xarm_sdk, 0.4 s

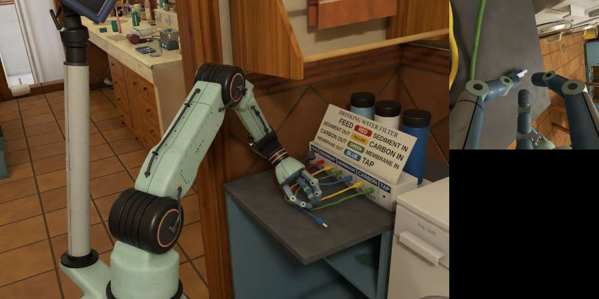R 511 -20 784, 2 -75 -66, -82 -39 42, 18, tips 0 -15 146, 17 10 146, -14 8 146. Base. Camera -432 -716 1487, 60 69 -41, 73 -68 -7
arm.set_servo_cartesian([510.6, -20.4, 784.3, 147.2, -38.6, -42.6])
arm.set_gripper_position(107)
arm.move_thumb(0.0, -15.3, 146.4)
arm.move_index(17.0, 10.1, 146.3)
arm.move_middle(-13.5, 7.9, 146.5)
base.move(0.0, 0.0, 0.0)

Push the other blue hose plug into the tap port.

arm.set_servo_cartesian([512.9, -26.8, 768.1, 150.1, -41.3, -50.3])
arm.set_gripper_position(106)
arm.move_thumb(0.0, -15.1, 146.4)
arm.move_index(16.7, 10.0, 146.2)
arm.move_middle(-13.6, 7.3, 146.4)
